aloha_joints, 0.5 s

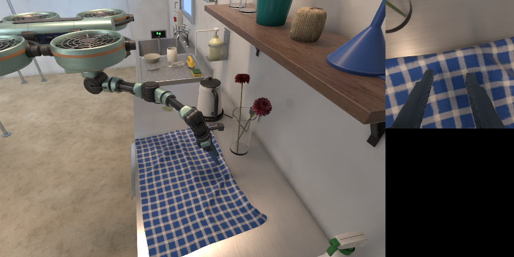R joints 24 88 86 43 115 75 -55, 571 -441 60, 43 -11 -90, -26 -97 0, 44. Torso joints 562. Camera 310 -1120 784, 17 77 -61, 98 -22 -1
[0.416, 1.539, 1.510, 0.755, 2.004, 1.314, -0.955, 0.55, 0.562]

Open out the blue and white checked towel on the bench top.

[0.426, 1.488, 1.530, 0.725, 2.023, 1.257, -0.957, 0.51, 0.562]
